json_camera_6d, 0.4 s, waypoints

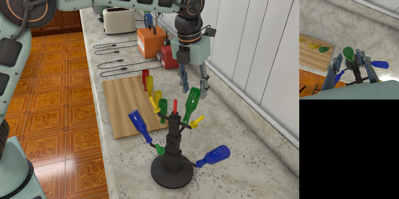R 146 -33 744, 19 74 65, 77 30 -57, 55. Base. Camera 680, -2 -81 -58
{"arm": {"position": [0.146, -0.033, 0.744], "rotation": [0.610, -0.607, 0.509, 0.768, 0.295, -0.568], "gripper": 0.055}, "base": [0.000, 0.000, 0.000]}

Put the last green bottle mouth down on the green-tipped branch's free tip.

{"arm": {"position": [0.127, -0.084, 0.738], "rotation": [0.611, -0.605, 0.510, 0.769, 0.302, -0.563], "gripper": 0.055}, "base": [0.000, 0.000, 0.000]}
